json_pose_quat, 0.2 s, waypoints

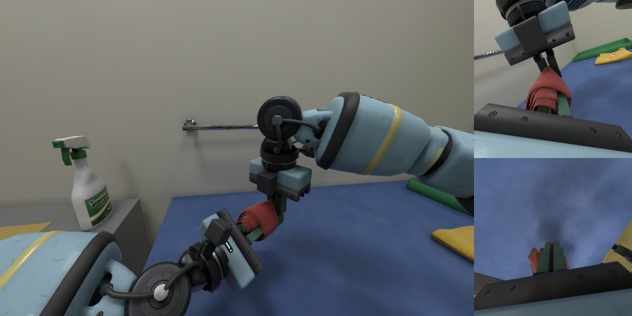R 556 -138 144, 3 -5 -100, -83 -56 0, 4. L 544 -109 150, 57 -82 5, -66 -49 -57, 7. Base. Head -8 18. Camera 265 -13 375, 94 -13 -31, -14 -99 0
{"right": {"position": [0.556, -0.138, 0.144], "rotation": [0.014, 0.883, -0.468, 0.023], "gripper": 0.004}, "left": {"position": [0.544, -0.109, 0.150], "rotation": [0.131, 0.488, -0.487, 0.712], "gripper": 0.007}, "base": [0.000, 0.000, 0.000], "head": [-0.140, 0.315]}

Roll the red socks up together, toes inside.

{"right": {"rotation": [0.013, 0.883, -0.468, 0.023]}, "left": {"position": [0.541, -0.106, 0.150], "rotation": [0.141, 0.497, -0.480, 0.709], "gripper": 0.008}}
